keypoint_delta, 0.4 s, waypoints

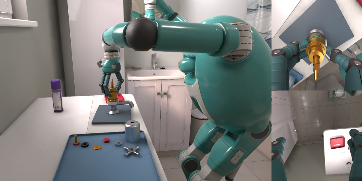R 81 45 1287, 0 100 0, 9 0 -100, 126, tips 0 -75 146, 12 74 147, -12 74 147. L -103 265 902, -1 100 1, 65 0 76, 32, tips 0 25 145, 12 -23 146, -12 -24 146. Base. Camera 374, 0 28 96, 100 0 0

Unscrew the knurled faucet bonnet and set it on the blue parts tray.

R501500500 L501498500459500496541500503t500469486i500523491m500523491 B500500500
